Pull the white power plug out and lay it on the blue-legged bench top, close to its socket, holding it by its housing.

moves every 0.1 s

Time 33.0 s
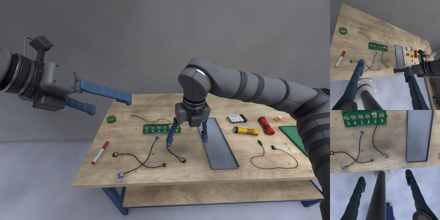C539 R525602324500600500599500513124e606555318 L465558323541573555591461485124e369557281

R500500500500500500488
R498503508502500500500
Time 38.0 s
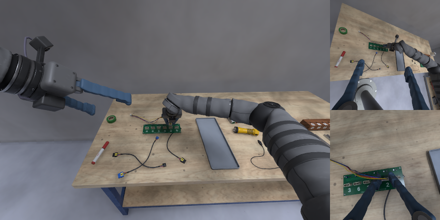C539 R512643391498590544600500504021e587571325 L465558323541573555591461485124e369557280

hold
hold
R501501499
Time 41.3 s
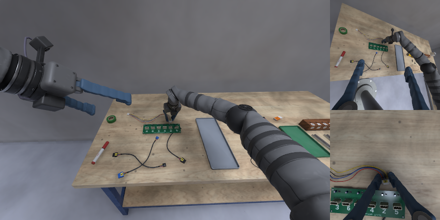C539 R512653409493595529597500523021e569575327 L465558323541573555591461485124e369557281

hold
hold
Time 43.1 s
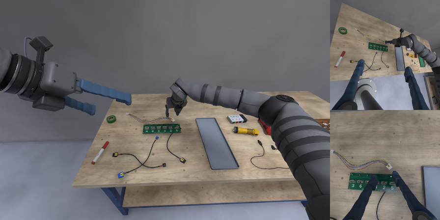C539 R515629396490590542597500523046e592564324 L465558323541573555591460485124e369557280

R500494497500500500500
hold
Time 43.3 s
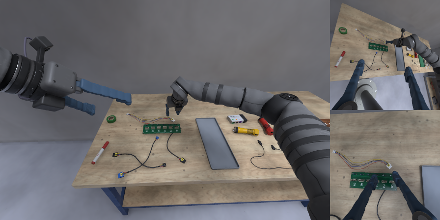C539 R515627395490590542597500522046e593563324 L465558323541573555591460485124e369557280

R500500500
hold
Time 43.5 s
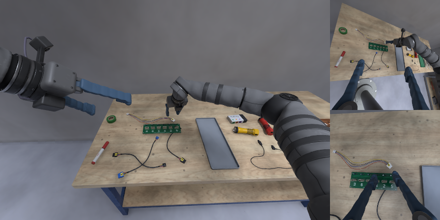C539 R515627395490590542597500522046e593563324 L465558323541573555591461485124e369557280

hold
hold
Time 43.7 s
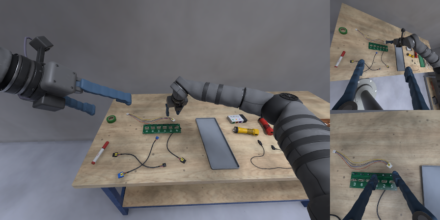C539 R515627395490590542597500523046e593563324 L465558323541573555591461485124e369557280

hold
hold
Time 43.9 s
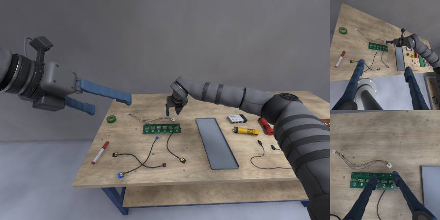C539 R515627395490590542597500523046e593563324 L465558323541573555591461485124e369557281

hold
hold
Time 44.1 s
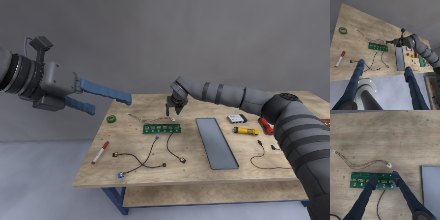C539 R515627395490590542597500523046e593563324 L465558323541573555591461485124e369557281

hold
hold
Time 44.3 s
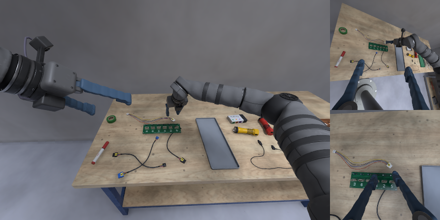C539 R515627395490590542597500523046e593563324 L465558323541573555591461485124e369557281

hold
hold
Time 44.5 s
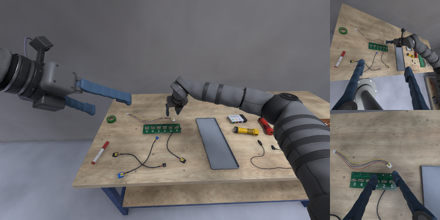C539 R515627395490590542597500523046e593563324 L465558323541573555591461485124e369557281

done
